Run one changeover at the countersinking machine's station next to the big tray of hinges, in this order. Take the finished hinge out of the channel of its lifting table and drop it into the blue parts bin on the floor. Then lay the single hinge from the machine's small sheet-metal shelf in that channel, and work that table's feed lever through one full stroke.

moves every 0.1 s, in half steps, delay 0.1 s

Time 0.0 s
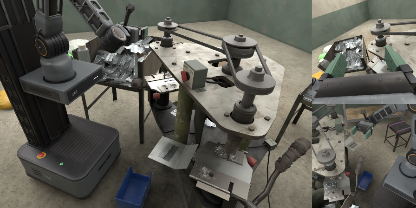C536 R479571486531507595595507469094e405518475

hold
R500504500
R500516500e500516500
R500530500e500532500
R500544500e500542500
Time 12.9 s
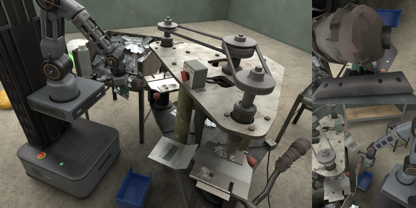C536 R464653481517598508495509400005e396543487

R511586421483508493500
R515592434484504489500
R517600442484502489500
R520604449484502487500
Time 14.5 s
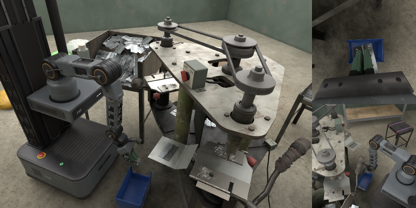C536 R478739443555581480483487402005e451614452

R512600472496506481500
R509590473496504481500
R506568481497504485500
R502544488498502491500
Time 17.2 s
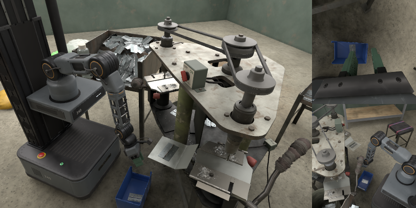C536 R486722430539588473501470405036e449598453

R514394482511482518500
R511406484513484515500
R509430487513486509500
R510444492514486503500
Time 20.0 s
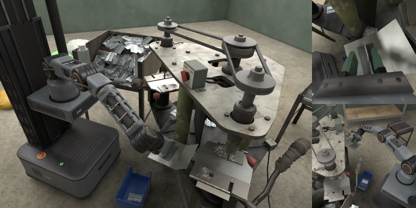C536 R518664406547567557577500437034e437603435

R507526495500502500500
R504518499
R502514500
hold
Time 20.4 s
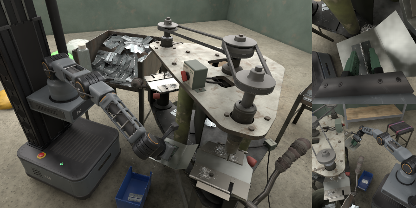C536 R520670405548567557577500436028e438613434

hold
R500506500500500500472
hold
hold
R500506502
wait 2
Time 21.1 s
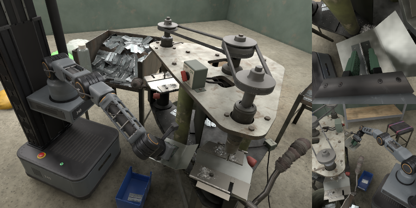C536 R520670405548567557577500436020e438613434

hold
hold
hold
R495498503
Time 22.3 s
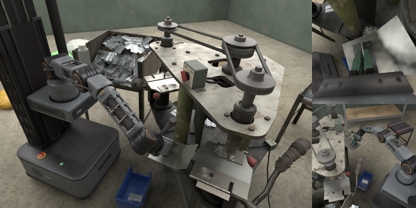C536 R518666407548567557577500436005e437604434

R496484532502498500500
R490470559
R488462583500498498500
R483454599
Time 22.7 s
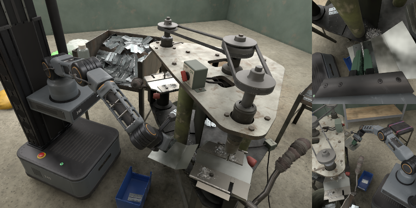C536 R517663413547566558577501436005e436595438

R482454600501500496500
R482452602499502494500
R484452603497504493500
R486452605497504493500
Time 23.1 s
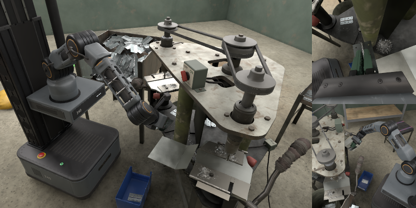C536 R513653434550565557577497436005e432574450

R488454602498504491500
R490456602498506491500
R490456604496506489500
R491456606496506489500
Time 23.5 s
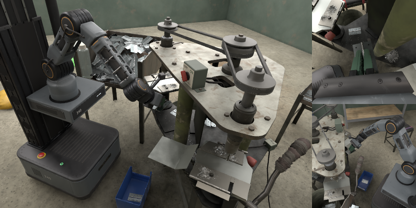C536 R511643456556563553574491433005e425559464

R491458606498508489500
R489464606498508489500
R485470607498508489500
R479480608500506492500
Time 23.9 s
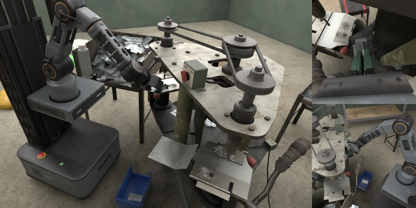C536 R509634479564560548569483429005e415550477

R471492608502506492500
R465504607505506495500
R459516604507506497500
R458526600506504499500
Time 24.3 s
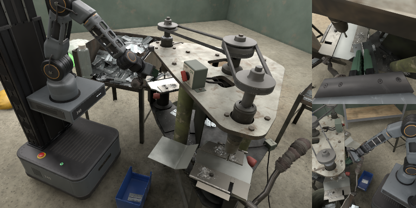C536 R502632505570556545563480425005e406545488

R457536596506504501500
R462552590507508503500
R472566580509512508500
R502572553509518516500
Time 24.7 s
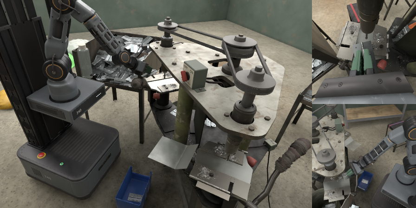C536 R494640522571555544561484422005e407545492

R534568525508522522500
R553554502508526524500
R557538491508526522500
R545520488507520516500
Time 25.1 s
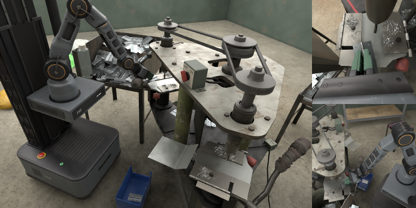C536 R500655529569564535547498412005e422553499

R530512492504514511500
R513504494
hold
hold
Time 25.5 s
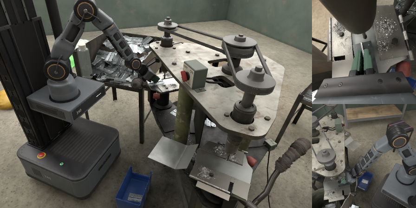C536 R506658528567567531540503408005e424554500

hold
R502502500498498498500
R502508500496498497500
R502512500
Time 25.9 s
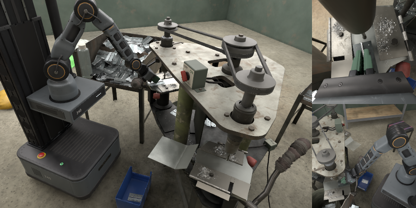C536 R506658528567567531540502409005e425555500

R500512500
hold
R498504500
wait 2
R498506500500498502512
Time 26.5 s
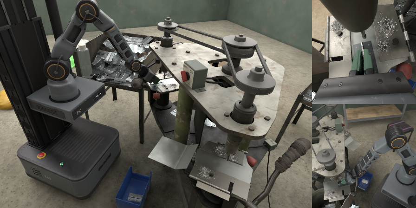C536 R506659528568567531541501409005e426556500

hold
hold
hold
hold
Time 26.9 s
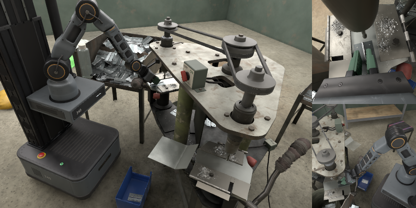C536 R506660528567567531542501409017e426556500

hold
R498498500500502500540
R494488499502502502540
R489480502505506505540
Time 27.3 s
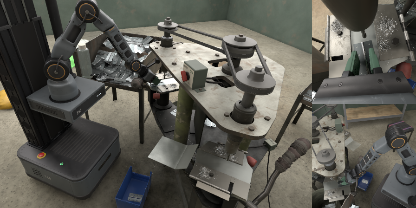C536 R505659528567567531541501409035e425555500

R480480506510512510535
R475484511513516515500
R471488513517520518500
R469492512519524518500
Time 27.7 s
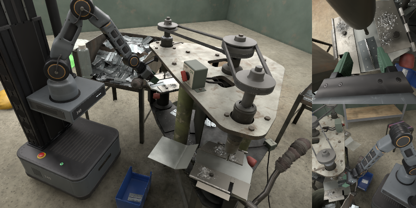C536 R501655529565570530532511406066e421552500

R470492508519524518500
R469492502519524518500
R470490496517526516500
R471488492517526516500
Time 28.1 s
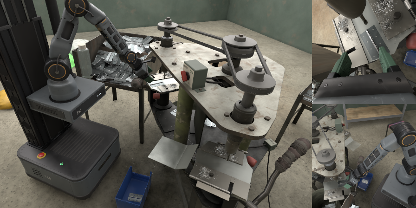C536 R494653530561575528509529405070e414549499

R471482490515526515500
R470476486513528515500
R471468484509530514500
R476462479506532513500
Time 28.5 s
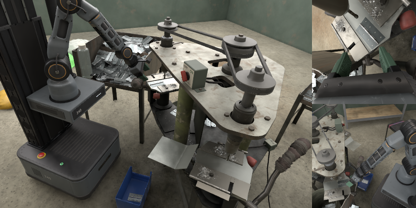C536 R488648528558578523485538409070e405545497

R479456473498534512500
R482456468492536511500
R487460461488536508500
R488470457489536506500
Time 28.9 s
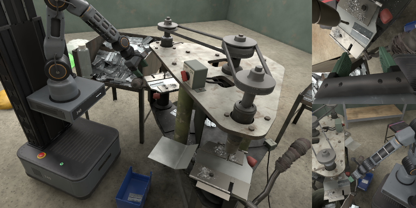C536 R484639521555583505460532414070e396543494

R489480453487536506500
R489486451487536504500
R489492451487536502500
R488494449488538500500
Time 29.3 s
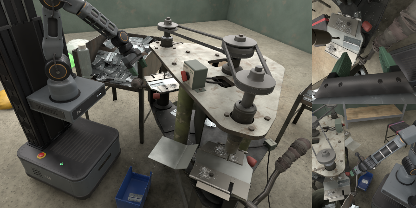C536 R482636512552584486440524424070e393542493

R490494449490538500500
R490494449490538500500
R489496451490538498500
R491498451491536496500
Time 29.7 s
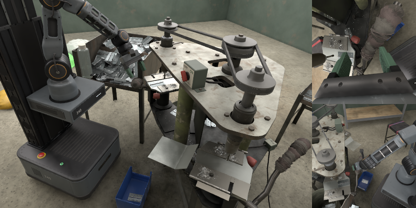C536 R480634501546582466421519441070e393542493

R491498451491536494500
R493500452491536494500
R495500452491538492500
R501504451492536490500
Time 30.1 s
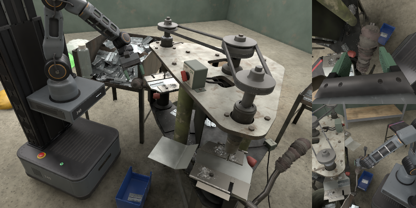C536 R478634489537577447408521466070e397543494

R508506451492536486500
R513514456492532486500
R512524468494524487500
R510532482496516491500
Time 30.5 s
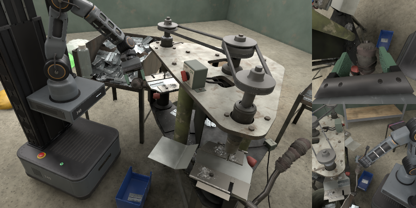C536 R480637480530571436405529487070e404545495

R503534493
R502526498
R500512500
hold
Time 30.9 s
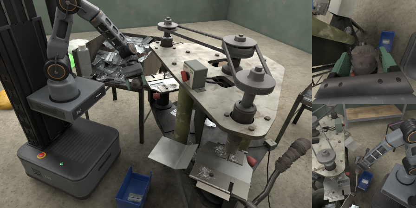C536 R481642479529569434405530490070e409546496

hold
R500500500500500500460
R500500500500500500460
R500500500500500500460
hold
R500500500500500500460
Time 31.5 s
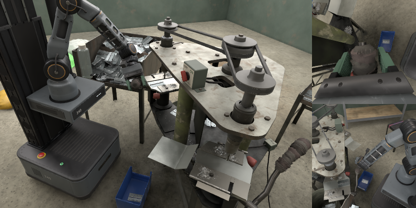C536 R481642479530569434405530489060e409546496

R500500500500500500460
R502500500500498500460
R502500500500498500490
R502500500500498500490
R502500500500498500490
hold
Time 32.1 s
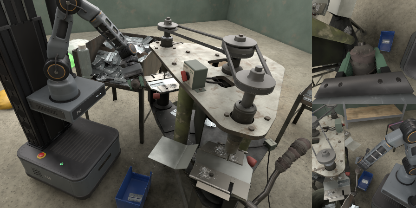C536 R480642479529569434405530490045e409546496

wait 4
R503510494506498501500
R502524488512498500500
R505548476520498500500
R504568470529496499500
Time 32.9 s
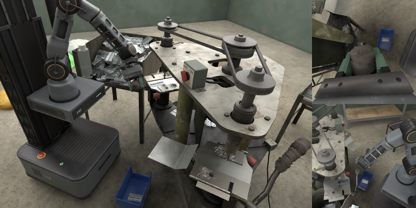C536 R480645478529573438405531492045e409546496

R504580468535496501500
R505584473536496503500
R505586476534496503500
R506582481532496502500
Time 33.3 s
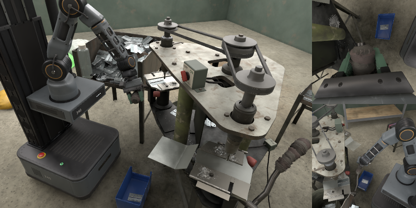C536 R480663472529588461405532502045e417550490

R507568487526496503500
R506550491518496503500
R505540493512494502500
R505534493510494502500
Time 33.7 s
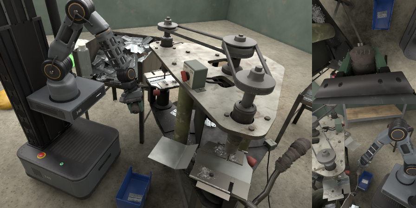C536 R480673471528593475405530507045e423553486

R507528495508494502500
R507524495506494501500
R507522495
hold
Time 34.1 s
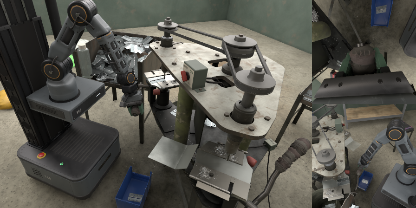C536 R480677471528594481405530509045e426555484

R505518493
hold
hold
R505506495496494501500
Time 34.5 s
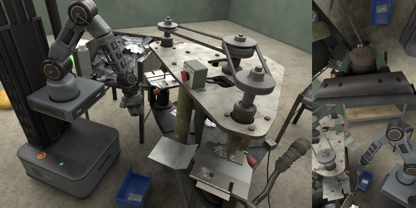C536 R480677471528594482405530509045e426555484

R505494495489494502500
R505464497479494502500
R504446499471494501500
R504436503467494500500
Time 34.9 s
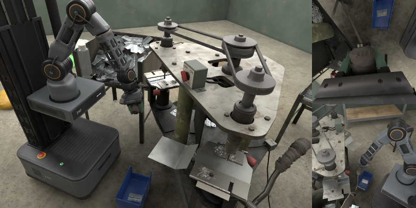C536 R480672471528592474405530507045e424554486

R503432507465494499500
R502430513465494499500
R501430516465494499500
R502436521469494500500
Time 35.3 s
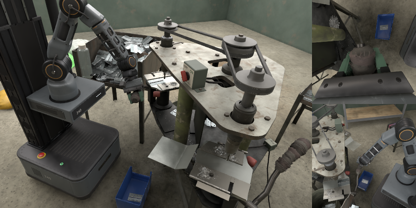C536 R481657473528584453405531500045e415549491

R500446520473494501500
R500458518478494500500
R501468516482492499500
R500478512486492499500
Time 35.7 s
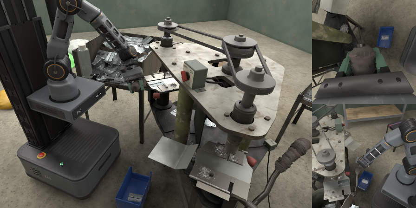C536 R481646478528574438405531494044e410547495

R500484510488492500500
R499492506
hold
R499494504
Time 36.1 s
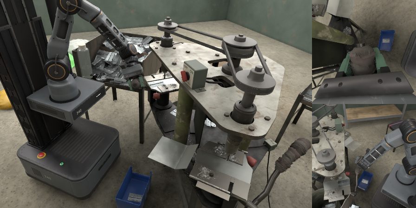C536 R481643479528570435405531493044e409547496

hold
R499494506496492501527
R499494504
hold
R499496504
R500500500500498502500
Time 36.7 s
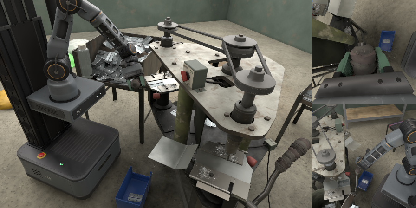C536 R481642479530569434406531490062e409546496

hold
R500498500
R500490500
R500478500500498500522
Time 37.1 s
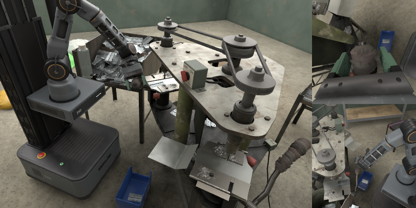C536 R481642480529570434405530490071e408546496

R494456497
R487438493
R466432485500500502500
R449434478
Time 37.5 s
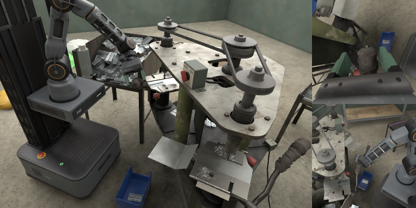C536 R479632479530570435405530489071e397543493

R444438475
R452448476
R465464483500502500500
R478478490
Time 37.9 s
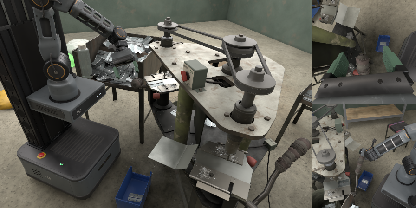C536 R469621474530570435405530489089e383541489

R489490496
hold
hold
hold
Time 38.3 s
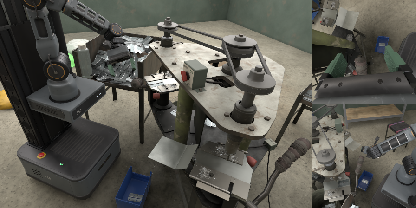C536 R466617473529570435405530489093e378541488

hold
hold
hold
hold
